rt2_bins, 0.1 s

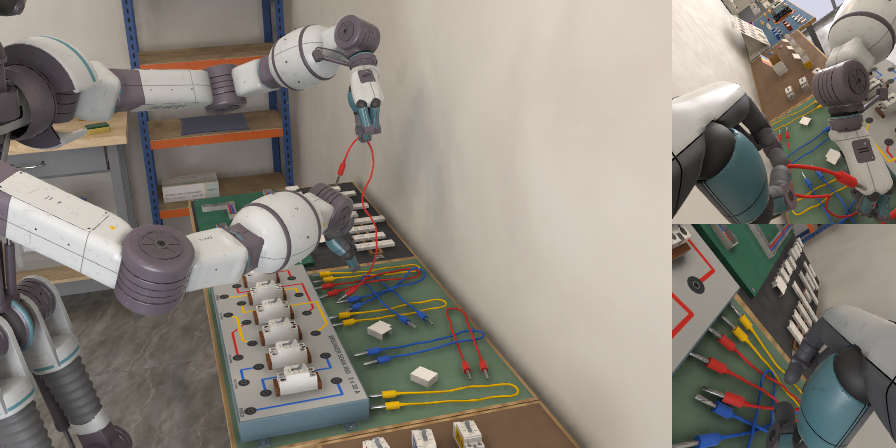R 645 340 101, 38 25 -89, -43 90 7, 11, tips 24 35 133, 26 80 135, 8 54 92. L 667 392 384, 1 -3 -100, -47 88 -4, 0, tips 25 -49 133, 28 -65 135, 8 -56 79. Base. Camera 1005 -1167 843, -24 89 -38, 97 24 -4

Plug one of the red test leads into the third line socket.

0 128 128 128 128 128 128 230 128 128 128 128 128 128 128 128 128 128 128 128 128 128 128 255 128 128 128 128 128 128 128 128 128 128 128 128
